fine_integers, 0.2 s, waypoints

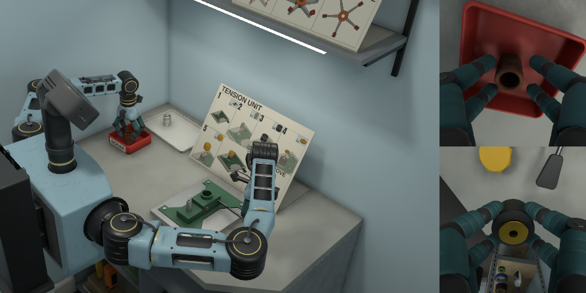R 491 -258 932, 0 0 -100, 95 32 0, 20, tips 20 -17 130, 19 19 130, -19 19 130, -19 -18 130. L 522 443 824, 0 0 -100, 41 -91 0, 34, tips 19 25 131, 19 -25 131, -19 -26 131, -19 25 131. Base. Camera -365 -979 1954, 57 59 -58, 75 -66 6
49122,-25753,93154,18307,25489,-34,1959,1983,-1689,12998,1857,1890,12968,-1857,1863,12998,-1857,-1791,12988,52227,44341,82373,-30714,-6596,-25,3402,1863,2485,13118,1857,-2537,13139,-1857,-2571,13116,-1857,2456,13089,0,0,0

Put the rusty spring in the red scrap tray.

49115,-25736,93182,18310,25494,-13,461,1627,765,11849,2557,-1910,10468,-1157,-2037,10398,-1157,1909,10588,52279,44395,84499,-30716,-6594,-26,3235,1854,2469,13110,1857,-2536,13118,-1857,-2452,13100,-1857,2449,13082,7,-11,-1
